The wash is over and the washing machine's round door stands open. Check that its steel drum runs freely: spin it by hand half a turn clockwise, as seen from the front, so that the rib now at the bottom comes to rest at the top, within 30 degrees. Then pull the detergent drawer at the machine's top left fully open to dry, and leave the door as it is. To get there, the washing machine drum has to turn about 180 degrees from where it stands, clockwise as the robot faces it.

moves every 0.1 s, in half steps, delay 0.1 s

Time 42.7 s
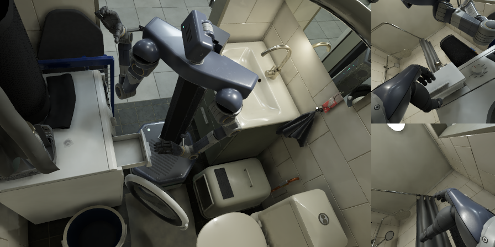C559 R471710468495459409460417539096t515488623i521606624m504606625r487607622l472604602e487824473 L538858406403515482515599503052t515487624i522420625m505420625r487421621l472419610e633817429

L521518506498500506500
L513514505
L508508503499500502500
L504504501
hold
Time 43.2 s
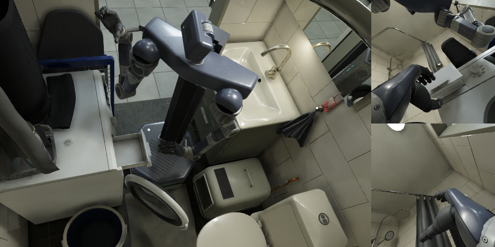C559 R471710468495459409460417539096t515488623i521606624m504606625r487607622l472604602e487824473 L543862407402511482511599501052t515487624i521420625m505420625r487419621l473417609e631819428

hold
hold
hold
hold
L500500500
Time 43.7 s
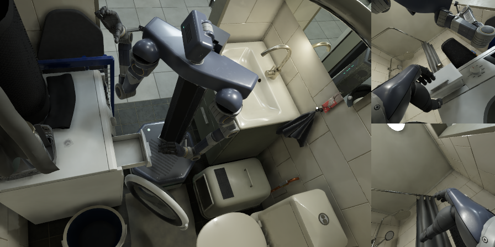C559 R471710468495459409460417539096t515488623i521606624m504606625r487607622l472604602e487824473 L543862407402511482511599501052t515487624i521420625m505420625r487419621l473417609e630819428

hold
hold
hold
hold
hold
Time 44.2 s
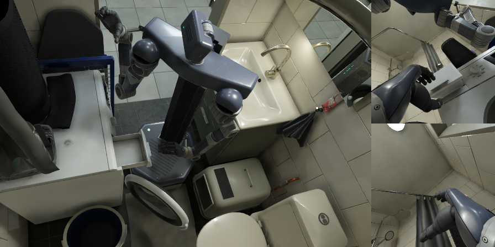C559 R471710468495459409460417539096t515488623i521606624m504606625r487607622l472604602e487824473 L543862407402511482511599501052t515487624i521420625m505420625r487419621l473417609e630819428

done
